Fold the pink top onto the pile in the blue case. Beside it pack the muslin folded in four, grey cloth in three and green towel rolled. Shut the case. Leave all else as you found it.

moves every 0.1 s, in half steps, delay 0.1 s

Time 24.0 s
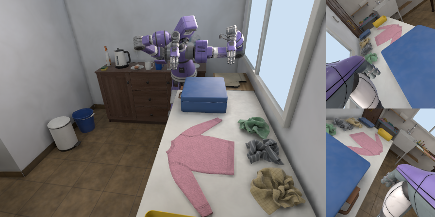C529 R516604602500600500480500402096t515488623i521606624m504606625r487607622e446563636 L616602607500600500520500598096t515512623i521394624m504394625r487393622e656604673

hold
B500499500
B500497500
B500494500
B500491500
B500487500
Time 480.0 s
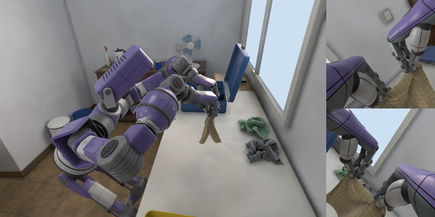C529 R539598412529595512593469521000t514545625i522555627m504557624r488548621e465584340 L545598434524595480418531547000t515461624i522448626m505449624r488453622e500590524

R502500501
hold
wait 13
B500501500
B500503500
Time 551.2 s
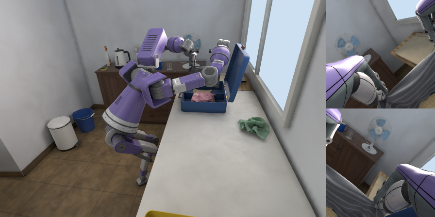C529 R594612605502599516512484598000t513541625i521551625m504551626r488547622e561599514 L551612615506599513461514409000t513457623i522452625m502450625r487453622e487573641

R501546498 L501544498
R499546497 L499546497
R499548497 L499548497
R499546496 L499546496e507516504
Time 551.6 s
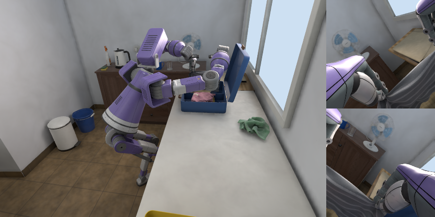C529 R594620605502599516512484598000t513541625i521551625m504551626r488547622e562603512 L551620615506599513461514409000t513457623i522452625m502450625r487453622e487574641

R497542489e501516477 L495542488e509512499
R496538480 L494538479e516512490
R495534469 L492536470e519512487
R492532466 L494532467e517500480
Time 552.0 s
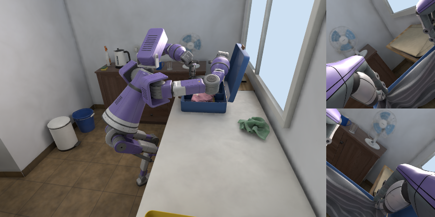C529 R593630601502599516512484598000t513541625i521551625m504551626r488547622e562608505 L550630611506599513461514409000t513457623i522452625m502450625r487453622e490578640

R492532464 L492532464e515488473
R492532466 L492530466e514492475
R493530469 L491530468
R493532469 L491532468
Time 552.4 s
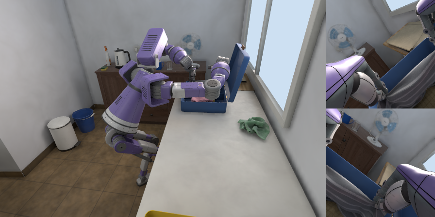C529 R591636595502599516512484598000t513541625i521551625m504551626r488547622e561611499 L548636605506599513461514409000t513457623i522452625m502450625r487453622e493576636

R494530467 L492530466
R492530464 L492530466
R494524471 L494524471
R496518480 L496518480
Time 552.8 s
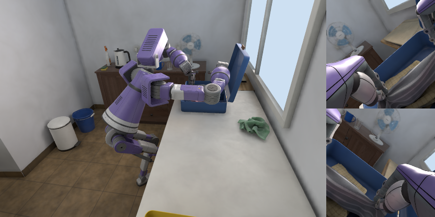C529 R590642587502599516512484598000t513541625i521551625m504551626r488547622e559615490 L547642597506599513461514409000t513457623i522452625m502450625r487453622e498580631

R497512489497500501500 L497512489
hold
hold
L499498502
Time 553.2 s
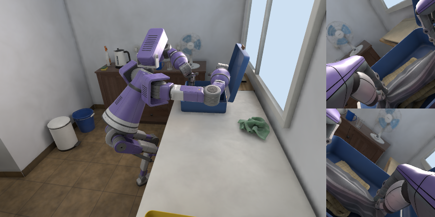C529 R589644586502599515512485598000t513541625i521551625m504551626r488547622e559616488 L546644596506599513461514409000t513457623i522452625m502450625r487453622e499581630

hold
hold
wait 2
R502504507 L501504509
R503510516 L503510518
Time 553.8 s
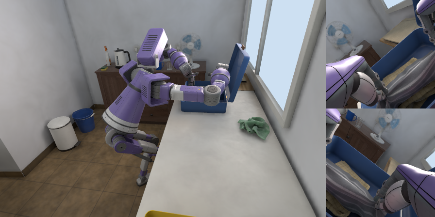C529 R590644586502599515512485598000t513541625i521551625m504551626r488547622e559616489 L546644596506599513461514409000t513457623i522452625m502450625r487453622e499581630

R505518523 L505516525
R507522525503500499500 L506518527
R507524525 L506520527
R505524525 L506524527
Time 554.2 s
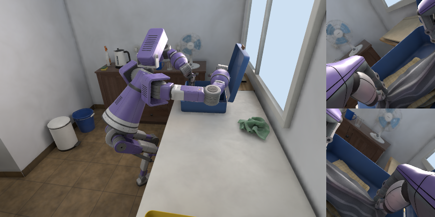C529 R591648591502599516512484598000t513541625i521551625m504551626r488547622e560618493 L548647602506599513461514409000t513457623i522452625m502450625r487453622e498583634

R505524523 L505526525e496510513
R505526523 L505526525e496510511
R505526523 L505526525e496512513
R505528523 L505526525e496512511
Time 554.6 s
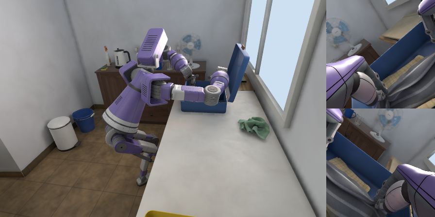C529 R592654596502599516512484598000t513541625i521551625m504551626r488547622e561620497 L549653607506599513461514409000t513457623i522452625m502450625r487453622e497586637

R505528523 L505524525
R506528521 L505524523
R505522518 L505522518
R503516511 L502518513
